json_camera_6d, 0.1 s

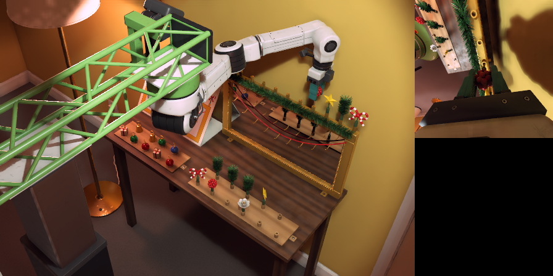R 401 -164 1781, 0 73 68, 66 -51 55, 35. Base. Camera 1545, 0 -73 -69
{"arm": {"position": [0.401, -0.164, 1.781], "rotation": [-0.753, -0.451, 0.479, 0.658, -0.514, 0.550], "gripper": 0.035}, "base": [0.000, 0.000, 0.000]}

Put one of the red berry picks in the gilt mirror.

{"arm": {"position": [0.400, -0.155, 1.789], "rotation": [-0.754, -0.451, 0.478, 0.657, -0.516, 0.550], "gripper": 0.027}, "base": [0.000, 0.000, 0.000]}
